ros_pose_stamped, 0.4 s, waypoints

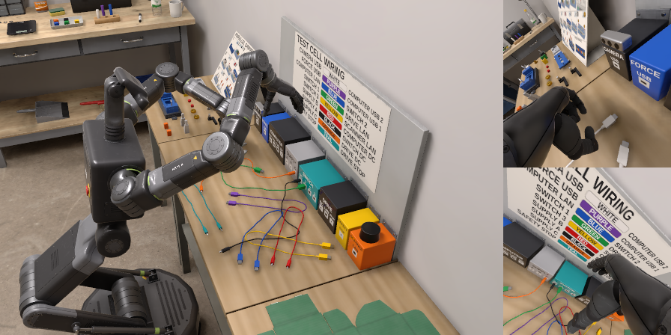R 593 -119 374, 0 0 -100, 100 0 0, 96, tips 15 -12 123, 21 106 124, 4 106 125, -13 107 122, -28 104 102. L 554 260 60, 15 -2 -99, -16 -99 0, 14, tips 17 -26 106, 17 -67 108, 6 -44 74, -10 -41 66, -21 -39 60. Base. Camera -3 -1412 1183, 29 75 -59, 93 -36 0
right_pose: {position: {x: 0.5932, y: -0.1190, z: 0.3743}, orientation: {x: -0.708, y: -0.707, z: 0.001, w: 0.000}}
right_gripper: {position: 0.0960}
right_thumb: {thumb_x: 0.0150, thumb_y: -0.0120, thumb_z: 0.1231}
right_index: {index_x: 0.0211, index_y: 0.1056, index_z: 0.1242}
right_middle: {middle_x: 0.0040, middle_y: 0.1063, middle_z: 0.1253}
right_ring: {ring_x: -0.0125, ring_y: 0.1067, ring_z: 0.1216}
right_little: {little_x: -0.0281, little_y: 0.1044, little_z: 0.1022}
left_pose: {position: {x: 0.5538, y: 0.2600, z: 0.0602}, orientation: {x: 0.994, y: -0.080, z: 0.076, w: 0.006}}
left_gripper: {position: 0.0142}
left_thumb: {thumb_x: 0.0171, thumb_y: -0.0265, thumb_z: 0.1062}
left_index: {index_x: 0.0172, index_y: -0.0674, index_z: 0.1078}
left_middle: {middle_x: 0.0064, middle_y: -0.0439, middle_z: 0.0739}
left_ring: {ring_x: -0.0099, ring_y: -0.0405, ring_z: 0.0661}
left_little: {little_x: -0.0212, little_y: -0.0392, little_z: 0.0596}
base: {forward: 0.0000, left: 0.0000, turn_left: 0.000}

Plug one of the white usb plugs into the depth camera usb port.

right_pose: {position: {x: 0.5941, y: -0.1191, z: 0.3746}, orientation: {x: -0.708, y: -0.707, z: 0.001, w: 0.000}}
right_thumb: {thumb_x: 0.0149, thumb_y: -0.0120, thumb_z: 0.1231}
left_pose: {position: {x: 0.5470, y: 0.2647, z: 0.0542}, orientation: {x: 0.994, y: -0.097, z: 0.054, w: 0.004}}
left_gripper: {position: 0.0143}
left_thumb: {thumb_x: 0.0172, thumb_y: -0.0259, thumb_z: 0.1063}
left_index: {index_x: 0.0174, index_y: -0.0670, index_z: 0.1078}
left_middle: {middle_x: 0.0066, middle_y: -0.0440, middle_z: 0.0737}
left_ring: {ring_x: -0.0099, ring_y: -0.0405, ring_z: 0.0664}
left_little: {little_x: -0.0211, little_y: -0.0393, little_z: 0.0592}
base: {forward: 0.0000, left: 0.0005, turn_left: 0.000}
